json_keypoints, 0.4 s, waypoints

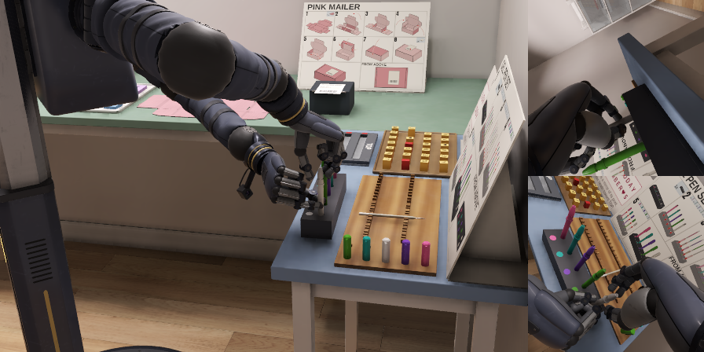R 382 -333 132, 0 0 -100, 100 -7 0, 20, tips 15 30 124, 24 66 125, 6 64 125, -10 40 61, -22 40 55. L 383 -327 67, 67 -69 -26, 72 69 1, 0, tips 16 -38 124, 16 -57 125, 6 -45 63, -10 -42 56, -22 -41 51. Base. Camera -205 -1308 615, 40 83 -39, 89 -45 -5
{"right": {"points": [382.1, -333.4, 252.0, 361.7, -331.9, 132.0, 401.9, -334.5, 132.0], "thumb": [14.7, 29.7, 124.2], "index": [23.8, 65.7, 124.9], "middle": [6.3, 64.1, 124.9], "ring": [-10.0, 40.3, 60.8], "little": [-21.9, 40.0, 54.8]}, "left": {"points": [302.7, -243.8, 98.0, 390.6, -320.2, 67.3, 376.2, -334.1, 67.2], "thumb": [16.1, -38.3, 123.6], "index": [16.4, -57.4, 124.9], "middle": [6.3, -44.7, 62.9], "ring": [-9.9, -42.5, 56.1], "little": [-21.6, -41.5, 51.1]}, "base": [0.0, 0.0, 0.000]}

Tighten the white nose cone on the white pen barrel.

{"right": {"points": [381.9, -334.1, 251.8, 361.0, -337.3, 132.0, 400.6, -329.0, 131.7], "thumb": [14.8, 29.2, 124.2], "index": [24.0, 65.5, 124.9], "middle": [6.3, 64.5, 124.9], "ring": [-10.0, 40.2, 66.2], "little": [-21.3, 39.0, 59.7]}, "left": {"points": [302.3, -244.0, 98.1, 390.0, -320.5, 67.5, 375.6, -334.4, 67.4], "thumb": [21.9, -58.5, 115.5], "index": [19.4, -37.4, 116.0], "middle": [6.3, -44.8, 62.9], "ring": [-10.0, -42.7, 55.7], "little": [-21.2, -41.5, 51.1]}}
